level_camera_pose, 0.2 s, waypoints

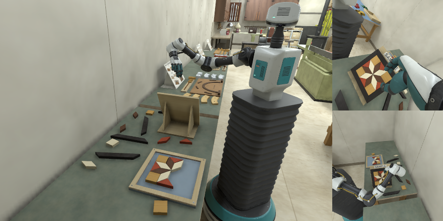R 95 386 1399, 5 98 -21, 23 -21 -95, 38, tips 15 20 125, 24 73 126, 6 74 126, -10 40 66, -21 39 60. Base. Camera 745, 1 43 90, 100 -1 0
R524596600505598479523479405038t500500500i500500500m500500500r500500500l500500500 B500500500

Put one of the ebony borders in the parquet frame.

R523597599505598479523479405038i500499500l501500499 B500500499
